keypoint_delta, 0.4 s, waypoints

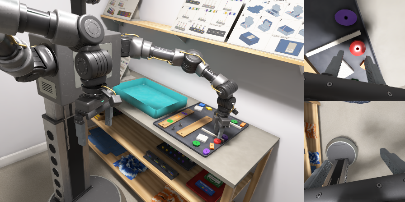R -134 382 540, 1 100 0, -45 0 -89, 110. L 435 673 1011, 0 100 -1, 12 -1 -99, 47. Base. Camera 733, 4 44 90, 100 -9 0

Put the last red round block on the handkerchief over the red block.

R503502496499500501499500501 L502502497500500500500500500
